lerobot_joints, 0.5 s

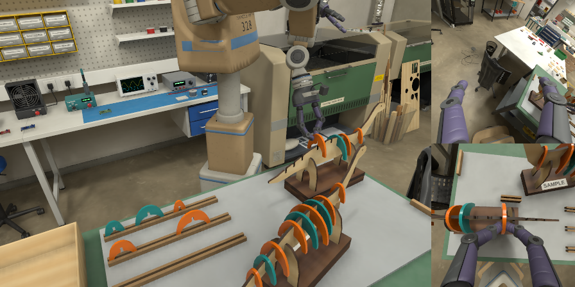R joints 102 18 -134 120 -72 -24 -37, 370 -303 204, 31 -33 -89, -68 -73 3, 0, tips 0 -7 145, 0 9 146. L joints 39 78 -19 142 -60 -21 -123, 425 294 437, 78 -35 -52, -12 -90 43, 126, tips 0 75 146, 0 -74 147. Torso joints 737. Base. Camera 381 -1117 619, -33 81 -49, 94 35 -6
{"right_j1.pos": 102.2, "right_j2.pos": 17.9, "right_j3.pos": -133.9, "right_j4.pos": 119.8, "right_j5.pos": -71.7, "right_j6.pos": -24.3, "right_j7.pos": -36.9, "right_grip.pos": 0, "right_thumb_x.pos": 0.0, "right_thumb_y.pos": -7.1, "right_thumb_z.pos": 145.2, "right_index_x.pos": 0.0, "right_index_y.pos": 8.7, "right_index_z.pos": 146.3, "left_j1.pos": 38.8, "left_j2.pos": 77.8, "left_j3.pos": -18.8, "left_j4.pos": 142.3, "left_j5.pos": -59.5, "left_j6.pos": -21.0, "left_j7.pos": -123.3, "left_grip.pos": 100, "left_thumb_x.pos": 0.0, "left_thumb_y.pos": 74.6, "left_thumb_z.pos": 146.0, "left_index_x.pos": 0.0, "left_index_y.pos": -74.1, "left_index_z.pos": 146.5, "t1.pos": 737.0, "forward.pos": 0.0, "left.pos": 0.0, "turn_left.pos": 0.0}

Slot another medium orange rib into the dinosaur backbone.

{"right_j1.pos": 100.3, "right_j2.pos": 17.2, "right_j3.pos": -134.4, "right_j4.pos": 117.6, "right_j5.pos": -71.1, "right_j6.pos": -24.8, "right_j7.pos": -37.9, "right_grip.pos": 0, "right_thumb_x.pos": 0.0, "right_thumb_y.pos": 15.1, "right_thumb_z.pos": 132.9, "right_index_x.pos": 0.0, "right_index_y.pos": -27.1, "right_index_z.pos": 122.3, "left_j1.pos": 38.8, "left_j2.pos": 77.8, "left_j3.pos": -18.8, "left_j4.pos": 142.3, "left_j5.pos": -59.6, "left_j6.pos": -21.0, "left_j7.pos": -123.3, "left_grip.pos": 100, "left_thumb_x.pos": 0.0, "left_thumb_y.pos": 74.6, "left_thumb_z.pos": 146.0, "left_index_x.pos": 0.0, "left_index_y.pos": -74.1, "left_index_z.pos": 146.5, "t1.pos": 737.0, "forward.pos": 0.0, "left.pos": -0.1, "turn_left.pos": 0.0}
